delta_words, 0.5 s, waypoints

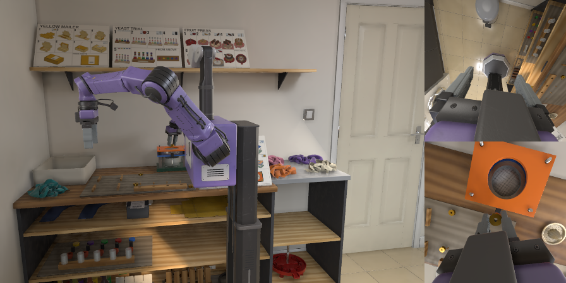R -263 374 2036, -19 94 28, 82 0 58, 28. L -447 209 1159, 0 100 0, -18 0 98, 94. Base. Camera 1417, 0 17 98, 100 0 0

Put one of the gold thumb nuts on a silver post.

R left 103 up 27 away 141 tipaway 1 cw 14 close 28 L right 0 tipaway 0 B500500500
